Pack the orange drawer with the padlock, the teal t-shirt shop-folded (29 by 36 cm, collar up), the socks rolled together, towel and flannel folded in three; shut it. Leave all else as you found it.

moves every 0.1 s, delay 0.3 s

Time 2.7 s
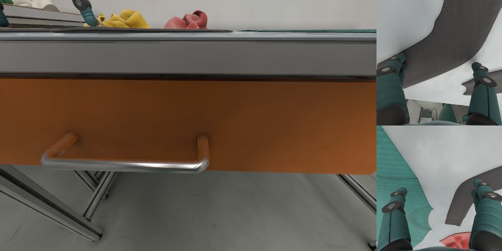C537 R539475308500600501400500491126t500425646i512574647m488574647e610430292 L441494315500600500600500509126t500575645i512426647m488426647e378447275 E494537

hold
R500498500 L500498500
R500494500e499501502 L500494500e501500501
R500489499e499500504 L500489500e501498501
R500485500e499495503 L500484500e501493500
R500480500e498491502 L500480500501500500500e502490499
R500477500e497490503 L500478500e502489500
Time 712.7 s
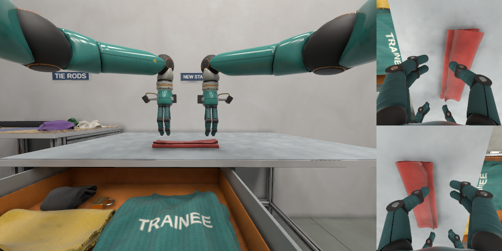C503 R522513369500600509499509400038t500473645i512527646m488528646e566468305 L480513369500600509501491600037t500526644i512473646m488473646e433466306 E500503

R498509510500500500500 L498510510500500500500
R498510509499500500500 L500510509
R498511508 L500511508499500500500
R499512507499500500500 L499512507
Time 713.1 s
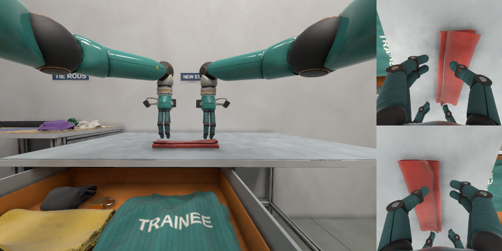C503 R521517373500600508499508400043t500469645i512530647m488530647e560469305 L479517373500600508501492600043t500530645i512470646m488470647e438468306 E500503

R500512506 L499512506499500500500
R500511505499500500500 L500511505499500500500
R500509503 L501509503
R500506502 L500507502
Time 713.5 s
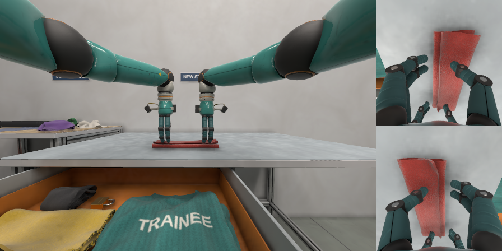C503 R521521376500600506499506400044t500469645i512530647m488530647e553470305 L478521376500600507501493600044t500531645i512470646m488470647e443470307 E500503

R500504501500500500500
L500501500499500500500
hold
L500500500500500500500
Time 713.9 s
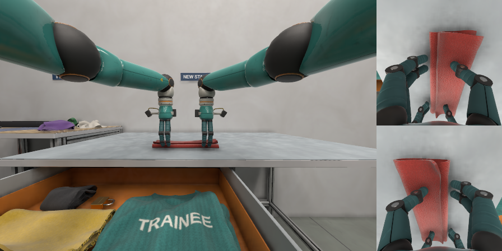C503 R521525377500600505499505400044t500469645i512530647m488530647e549471305 L478525377500600506501494600044t500531645i512470646m488470647e446471307 E500503

hold
hold
hold
R500501500 L500501500
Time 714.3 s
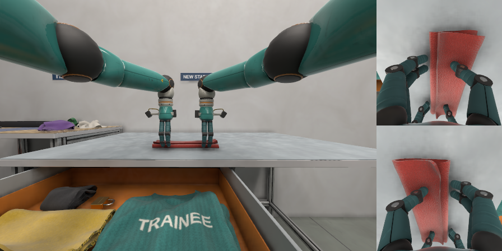C503 R521525377500600506499506400044t500469645i512530647m488530647e549471305 L478525377500600505501495600044t500531645i512470646m488470647e446471307 E500503

R500503500t500499500 L500502500
R500504500 L500503501
R500503500 L500503501
R500503501 L500502500t500501500
L500502500
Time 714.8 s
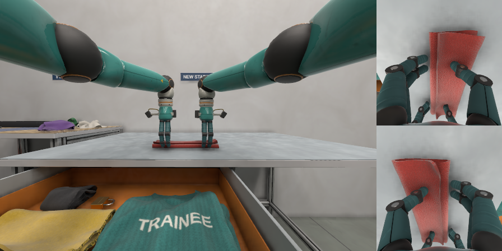C503 R521526377500600506499506400044t500469645i512530647m488530647e549472305 L478526378500600505501495600044t500531645i512470646m488470647e447471307 E500503

R500503500 L500503501
Rt500498501
L500502500t500501501
R500504500 L500503500
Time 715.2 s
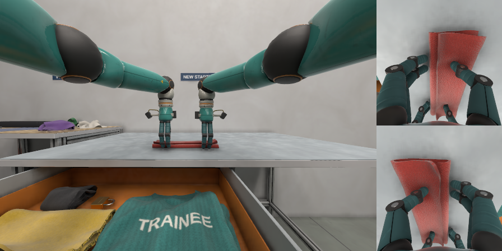C503 R521526378500600506499506400043t500470645i512530647m488530647e549472305 L478526378500600506501494600044t500531645i512470646m488470647e447472307 E500503

Lt500502501
Rt500497501
hold
hold
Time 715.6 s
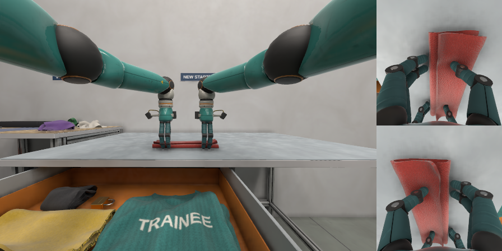C503 R521526378500600506499506400043t500470645i512530647m488530647e549472305 L478526378500600506501494600044t500531645i512470646m488470647e447472307 E500503

Rt500504500i500495500m500495500 Lt500495500i500505500m500505500
hold
Rt500505500i500495500m500495500 Lt500495500i500505500m500505500
Rt500505500i500495500m500495500 L500503500t500495500i500505500m500505500
Ri500495500m500495500 Lt500495500i500505500m500505500
Rt500505500i500495500m500495500 Lt500495500i500505500m500505500
Ri500495500m500495500 L500504499t500495500i500505500m500505500
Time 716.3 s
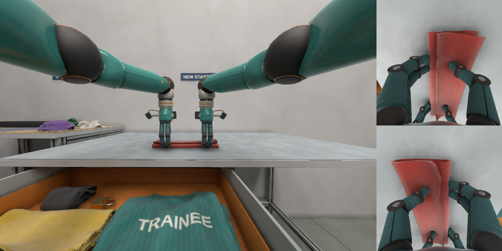C503 R521526378500600507499507400035t500473645i512524647m488525647e549472305 L478526378500600506501494600034t500527646i512476646m488475647e447472307 E500503

Rt500499500i500495500m500495500 Lt500495500i500505500m500505500
Rt500499500i500495500m500494500 Lt500497500i500505500m500505500
Ri500495500m500494500 Lt500500499i500505500m500505500
R500505499i500495500m500494500 Lt500501500i500505500m500505500
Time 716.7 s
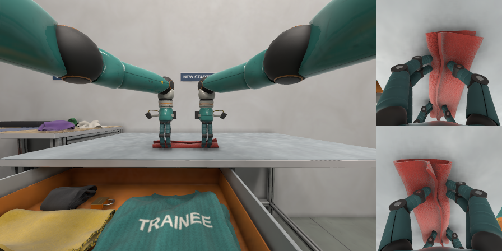C503 R521526378500600507499507400028t500475645i512519647m488520647e549472305 L478526378500600506501494600026t500523646i512481647m488481647e446472307 E500503

Ri500495500m500494500 Li500505500m500505500
Ri500495499m500493499 Li500506500m500506500
Ri500494499m500493499 Li500506500m500506500
Ri500495500m500493499 Li500506499m500506499
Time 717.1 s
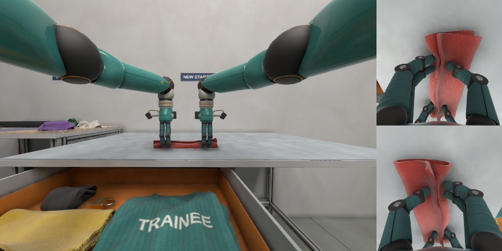C503 R521526378500600507499507400024t500474645i512514647m488515647e549472305 L478526378500600506501494600021t500523645i512485647m488485647e446472307 E500503

Rt500499500i500496500 Li500506499m500506499
Ri500496500m500495500 Li500506499m500506499
Ri500495500m500495500 Li500506500m500505500
Rt500499501i500495500m500494500 Li500506500m500505500
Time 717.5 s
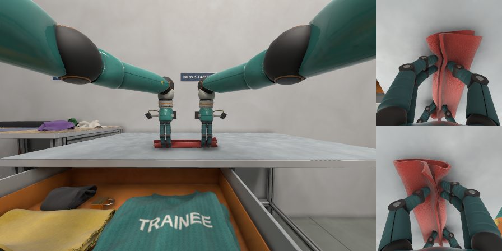C503 R521526378500600507499507400017t500473645i512508647m488507647e549472305 L479526378500600506501494600016t500524645i512491647m488491647e446472307 E500503

Ri500495500 Li500506500m500506500
Rt500503500i500496498m500495498 Lt500494499i500505498m500505498
Rt500515496i500489494m500488494 Lt500483494i500513493m500513493
Rt500525491i500482490m500481489 Lt500473489i500520489m500519489
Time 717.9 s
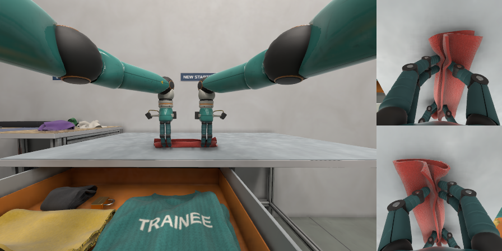C503 R521526378500600507499507400014t500473645i512504647m488503648e549472305 L479526378500600506501494600012t500524646i512495648m488495648e446472307 E500503

Rt500527489i500482490m500480488 Lt500472487i500520488m500519489
hold
hold
hold
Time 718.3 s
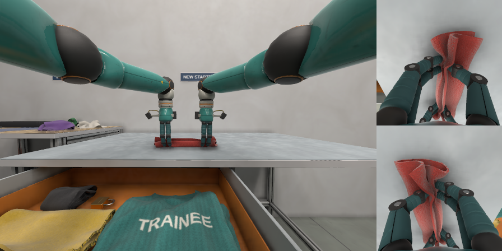C503 R521526378500600507499507400005t500477644i512498644m488499645e549472305 L479526378500600506501494600003t500520645i512500645m488500645e446472307 E500503

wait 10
L499505500
R501505499
L500504499
R501504499
L499504500
hold
hold
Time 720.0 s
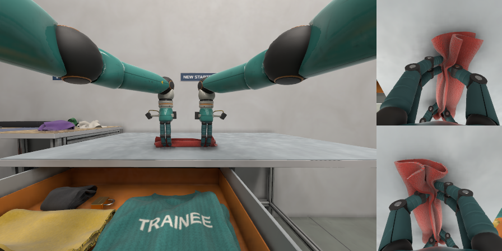C503 R521526378500600507499507400004t500477644i512498644m488499645e549472305 L479526378500600506501494600003t500520644i512500645m488500645e446472307 E500503

R500500499 L499499499500500500500
R500494499501500500500 L499493499501500500500
R500486498503500500500 L499486498503499500500
R502480496504501500500i500484491 L500479497504499500500
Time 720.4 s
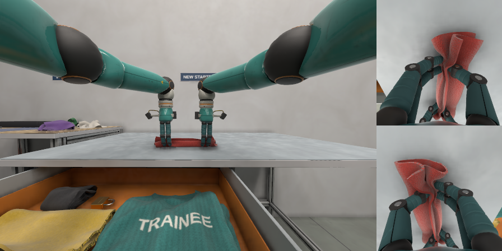C503 R521526378500600506499506400004t500477644i512498644m488499645e549472305 L478526378500600506501494600003t500520644i512500645m488500645e446472307 E500503

R501476493504501501500m500482490 L499476494505500501500i500517490
R500476490505500502500 L499475490506500502500
R501476485506500502500 L499476484506500503500
R502478480505500502500 L500477480506500503500
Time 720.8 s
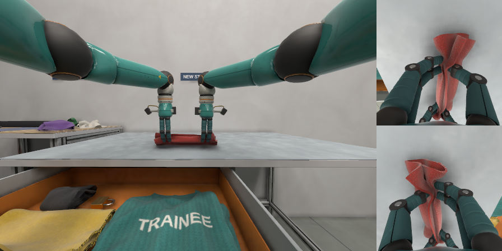C503 R521519376500599511499511401004t500477644i512498644m488498645e559470306 L478519377500599511500489599002t500520644i512500645m488500645e438468307 E500503

R502482478505500502500 L500482478505500502500
R501488477505500502500 L500488477504499502500
R502492476503500502500t500525489e526498494 L500493476503499502500
R503496475500500502500 L501496475501500502500
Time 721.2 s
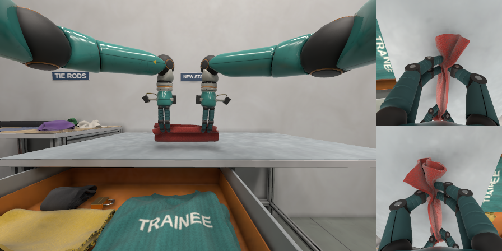C503 R521509369497598520499520402004t500477644i512498644m488498645e573468304 L479509370496598521501479598002t500520644i512500645m488500645e427464305 E500503

R502497474499500502500 L501498474499500502500
R502498473499500502500 L501499473499499502500
R503499472 L501498472
R503499471499500502500 L501499471499500502500
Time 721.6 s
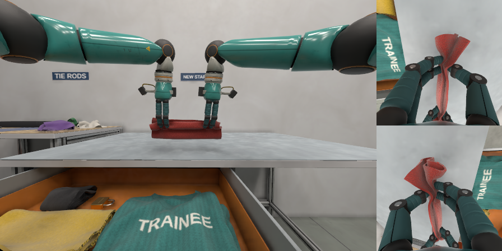C503 R521506359494597524498524403004t500477644i512497644m488498645e583469302 L479506359494597525502475597002t500520644i512500645m488501645e421463303 E500503

R502499472 L501500472499500502500
R502500473499500501500 L501500473499500502500
R502500473499500502500 L501500473499500502500e496492498
R502500473e513499494 L501500473499499502500e496487496
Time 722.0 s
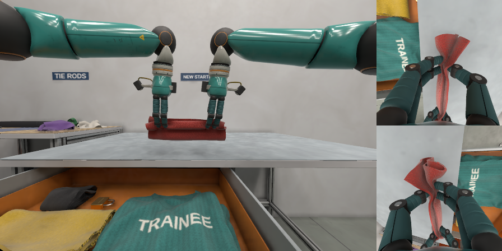C503 R521506346491597524498524403004t500477644i512497644m488498645e590470299 L480506347491597524502476597002t500520644i512500645m488501645e417462302 E500503

R502500473498500501500e512498494 L501500473498499502500e498489496
R501500473498500501500e510498495 L501500473e497488497
R502501475498500501500 L501501475498500501500e497487496
R501500477498500501500 L501500477498500502500e499488497
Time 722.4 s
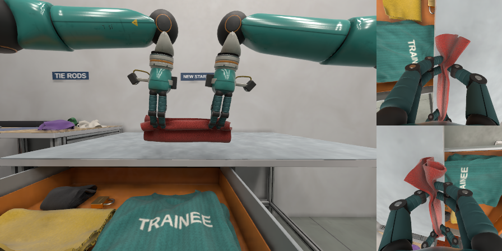C503 R522505334489597523498523403004t500477644i512497644m488498645e596469296 L480505335489596524502476597002t500520644i512500645m488501645e415458301 E500503

R501500482499500501500 L501500482e500495499
R501500488499500501500 L500500488
R501501494 L500501494
hold
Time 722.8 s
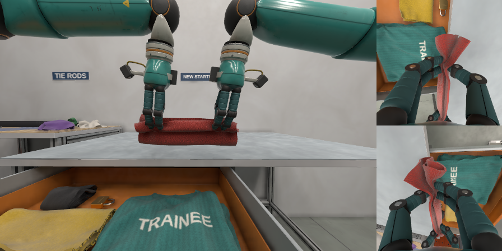C503 R522505324487597521498521402004t500477644i512497644m488498645e599469295 L480505324487597522502478598002t500520644i512500645m488501645e414453300 E500503

hold
hold
hold
R500500501
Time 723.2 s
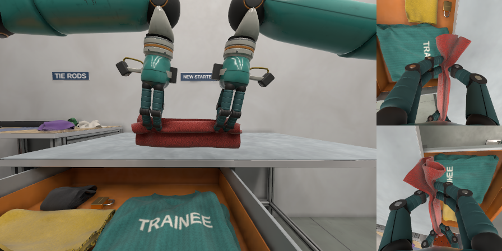C503 R522505321487597521498521402004t500477644i512497644m488498645e600469294 L481505322487597521502479598002t500520644i512500645m488501645e414454299 E500503

hold
B500501500
B499503500
B498507500
B496511500
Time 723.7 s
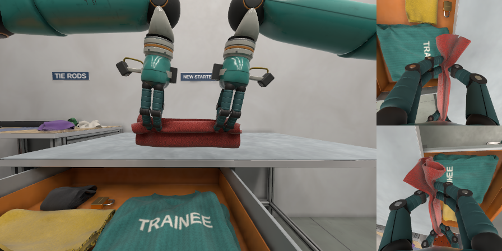C503 R522505321486597521498520402004t500477644i512497644m488498645e600469294 L481505322486597521502479598002t500520644i512500645m488501645e414454299 E500503

B495515500
B494518501
B493522501
B491525500
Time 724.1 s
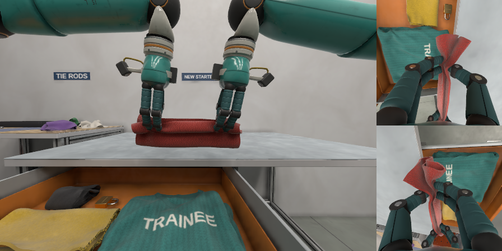C503 R522505321486597521498520402004t500477644i512497644m488498645e599469294 L481505322486597521502479598002t500520644i512500645m488501645e414454299 E500503

B490528500
B490530501
B489532501
R500500501 B489534500
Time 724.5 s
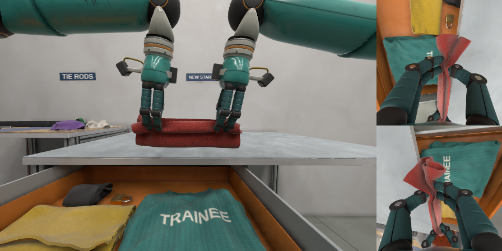C503 R522505321486597521498520402004t500477644i512497644m488498645e601469295 L481505322486597521502479598002t500520644i512500645m488501645e416454300 E500503

B488535500
B488537501
B487538501
B487538501
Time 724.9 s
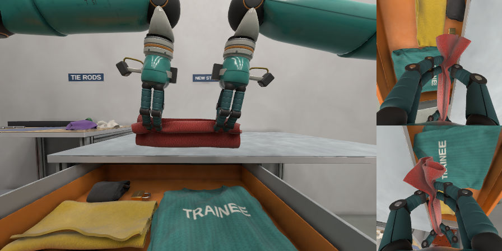C503 R522505321487597521498520402004t500477644i512497644m488498645e600469294 L481505322486597521502479598002t500520644i512500645m488501645e414454299 E500503

B487537501
B488537501
B488536500
B488535500
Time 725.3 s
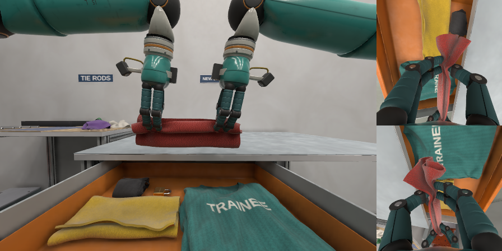C503 R522505321487597521498520402004t500477644i512497644m488498645e600469294 L481505322487597521502479598002t500520644i512500645m488501645e414454299 E500503

B489534501
B489532501
B490529501
B491526500
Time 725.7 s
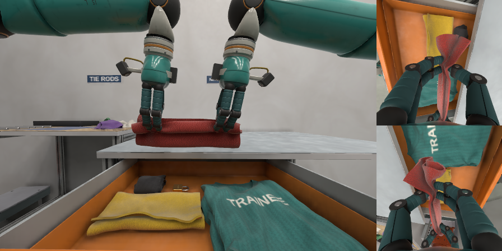C503 R522505321487597521498521402004t500477644i512497644m488498645e601469295 L481505322487597521502479598002t500520644i512500645m488501645e416454300 E500503

B492524500
B493521500
B494517501
B496513501
